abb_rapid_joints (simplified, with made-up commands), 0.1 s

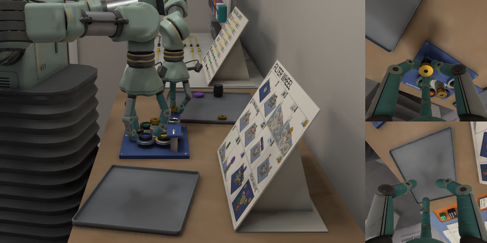R joints 120 54 -116 109 -105 101 -114, 457 -301 158, 0 0 -100, 69 -73 0, 46, tips 0 -31 146, 27 16 147, -27 15 146. L joints 102 29 -105 112 -112 93 38, 446 105 79, 0 0 -100, 97 -26 0, 24, tips 0 20 147, 17 -11 147, -17 -10 146. Torso joints 335. Base. Camera 753 -1381 573, -17 93 -33, 98 19 1
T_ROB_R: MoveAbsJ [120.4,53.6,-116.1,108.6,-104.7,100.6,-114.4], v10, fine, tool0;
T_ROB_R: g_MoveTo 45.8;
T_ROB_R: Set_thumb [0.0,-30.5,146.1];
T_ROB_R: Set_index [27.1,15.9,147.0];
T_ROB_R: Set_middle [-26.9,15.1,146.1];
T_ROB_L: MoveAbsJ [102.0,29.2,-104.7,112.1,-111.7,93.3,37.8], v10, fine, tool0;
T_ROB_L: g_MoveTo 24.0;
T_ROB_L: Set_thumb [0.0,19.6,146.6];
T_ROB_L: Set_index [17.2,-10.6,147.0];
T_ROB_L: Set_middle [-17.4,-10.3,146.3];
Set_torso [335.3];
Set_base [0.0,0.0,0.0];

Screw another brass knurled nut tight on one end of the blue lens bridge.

T_ROB_R: Set_thumb [0.0,-29.9,146.1];
T_ROB_R: Set_index [27.0,15.9,147.0];
T_ROB_R: Set_middle [-26.5,14.9,146.0];
T_ROB_L: MoveAbsJ [104.6,28.5,-108.3,112.0,-108.7,89.4,0.5], v150, fine, tool0;
T_ROB_L: g_MoveTo 9.3;
T_ROB_L: Set_thumb [0.0,5.6,140.7];
T_ROB_L: Set_index [0.2,1.4,137.0];
T_ROB_L: Set_middle [-1.4,-1.3,137.3];
Set_base [0.2,-0.1,0.0];
